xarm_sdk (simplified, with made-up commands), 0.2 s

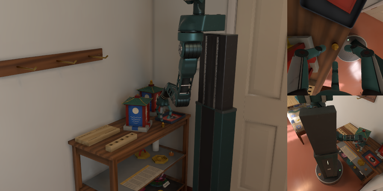R -44 -445 73, -1 0 -100, -25 97 0, 58, tips 0 -37 153, 32 19 152, -33 19 152. Base. Camera 1048 1234 782, -47 -84 -26, -87 49 -1
arm.set_servo_cartesian([-43.7, -445.0, 72.9, 179.7, -0.3, -165.3])
arm.set_gripper_position(336)
arm.move_thumb(0.0, -37.4, 152.7)
arm.move_index(32.4, 18.7, 152.5)
arm.move_middle(-32.7, 18.9, 152.4)
base.move(0.0, 0.0, 0.0)

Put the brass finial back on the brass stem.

arm.set_servo_cartesian([-42.0, -446.1, 62.7, 179.7, -0.3, -165.3])
arm.set_gripper_position(337)
arm.move_thumb(0.0, -37.5, 152.7)
arm.move_index(32.6, 18.4, 152.4)
arm.move_middle(-32.6, 19.3, 152.4)
base.move(0.1, 0.0, 0.0)
